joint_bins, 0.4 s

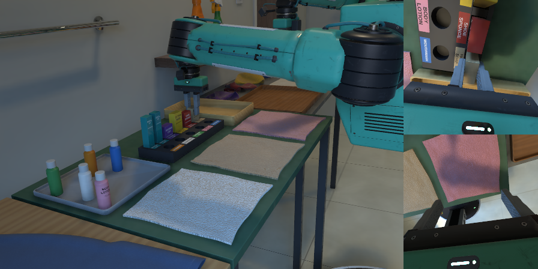R joints 114 60 -92 126 -69 98 -112, 431 -257 989, 0 0 -100, 0 -100 0, 110. L joints 96 -2 -107 55 105 -80 151, 696 -75 816, 0 0 -100, 99 11 0, 22. Torso joints 492. Base. Camera -68 942 1173, 55 -77 -33, -82 -57 -6

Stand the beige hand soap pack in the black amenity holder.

128 128 128 128 128 128 128 255 125 128 127 128 126 130 128 41 128 128 128 128
